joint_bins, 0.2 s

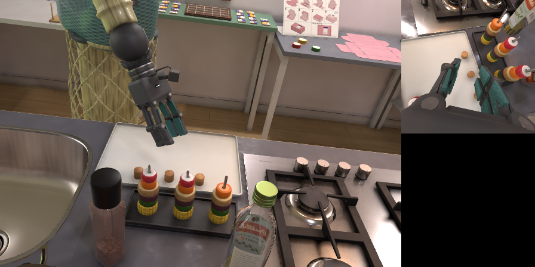R joints 132 10 14 102 16 -1 132, 871 -122 123, 50 27 -82, 48 -88 0, 42. Torso joints 719. Base. Camera 1475 -419 592, -70 44 -56, 47 88 11

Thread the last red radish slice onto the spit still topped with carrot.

132 124 132 151 133 151 135 96 128 128 128 128
